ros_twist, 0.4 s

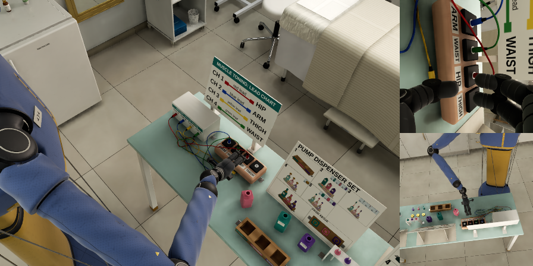R 851 -167 912, 71 40 -58, 60 9 79, 21, tips 0 -22 158, 15 21 160, -15 21 160. Base. Camera 344 -920 2337, 24 55 -80, 92 -39 0

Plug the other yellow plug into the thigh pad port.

twist: {linear: {x: -0.045, y: 0.001, z: -0.018}, angular: {x: -0.99, y: 0.10, z: 0.67}}
gripper: {position: 0.021}
thumb: {thumb_x: 0.000, thumb_y: 0.000, thumb_z: 0.000}
index: {index_x: 0.000, index_y: 0.000, index_z: 0.000}
middle: {middle_x: 0.000, middle_y: 0.000, middle_z: 0.000}
cmd_vel: {linear: {x: 0.000, y: 0.000}, angular: {z: 0.000}}
